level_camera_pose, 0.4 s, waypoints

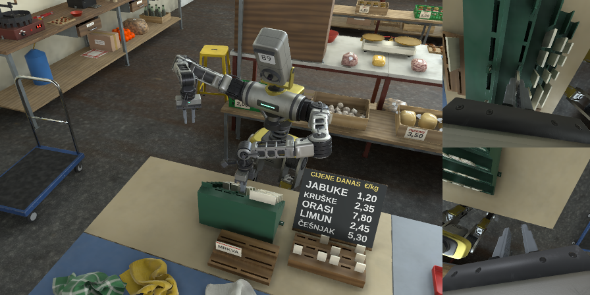R -151 861 1394, -1 100 0, -99 -1 -15, 24. L 92 1042 1120, 0 100 0, 35 0 94, 5. Base. Camera 1235, 0 59 81, 100 0 0
R462715598499600500401499485024 L523761530500600500535500594005 B500500500

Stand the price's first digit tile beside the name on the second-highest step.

L523762530499600500535500594000 B500500501
